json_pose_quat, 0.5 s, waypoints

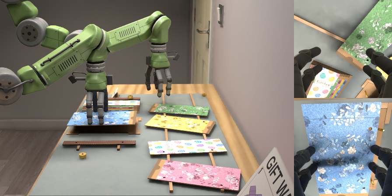R 395 -23 864, 0 0 -100, 0 100 0, 100, tips 18 -58 147, 18 58 147, -18 58 147, -18 -59 146. L 600 199 884, 0 0 -100, 41 -91 0, 82, tips 18 49 147, 18 -48 147, -18 -48 147, -18 48 147. Base. Camera 575 -1206 1289, -1 95 -30, 100 1 -1
{"right": {"position": [0.395, -0.023, 0.864], "rotation": [0.001, -0.002, -1.000, -0.001], "gripper": 0.100, "thumb": [0.018, -0.058, 0.147], "index": [0.018, 0.058, 0.147], "middle": [-0.018, 0.058, 0.147], "ring": [-0.018, -0.059, 0.146]}, "left": {"position": [0.600, 0.199, 0.884], "rotation": [0.001, -0.978, -0.210, 0.001], "gripper": 0.082, "thumb": [0.018, 0.049, 0.147], "index": [0.018, -0.048, 0.147], "middle": [-0.018, -0.048, 0.147], "ring": [-0.018, 0.048, 0.147]}, "base": [0.000, 0.000, 0.000]}

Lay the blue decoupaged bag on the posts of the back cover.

{"right": {"position": [0.400, 0.003, 0.859], "gripper": 0.085, "thumb": [0.018, -0.050, 0.148], "index": [0.018, 0.042, 0.148], "middle": [-0.018, 0.041, 0.147], "ring": [-0.018, -0.041, 0.147]}, "left": {"position": [0.600, 0.198, 0.884], "index": [0.018, -0.049, 0.147], "middle": [-0.018, -0.049, 0.147], "ring": [-0.018, 0.049, 0.147]}}
